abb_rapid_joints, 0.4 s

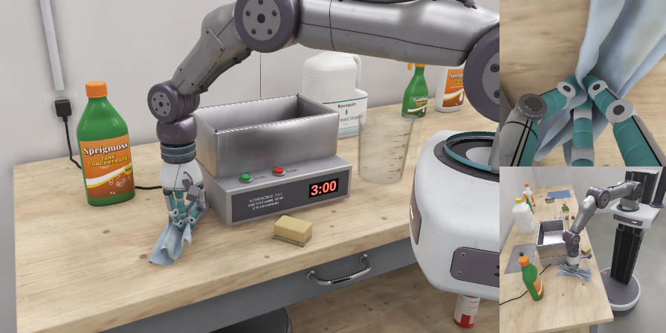R joints 10 75 60 45 -21, 527 -81 30, -1 0 -100, 98 19 -1, 0, tips 0 -8 126, 4 3 127, -5 3 128. Torso joints 801. Camera 165 571 461, 31 -86 -40, -94 -34 -1
MoveAbsJ [9.9,75.4,59.9,45.4,-20.9], vmax, fine, tool0;
g_MoveTo 0.0;
Set_thumb [0.0,-7.6,125.5];
Set_index [4.5,2.6,127.5];
Set_middle [-4.7,2.7,127.6];
Set_torso [801.1];

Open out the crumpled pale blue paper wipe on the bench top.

g_MoveTo 29.2;
Set_thumb [0.0,17.1,110.5];
Set_index [-20.1,-11.7,103.8];
Set_middle [20.0,-11.7,103.8];
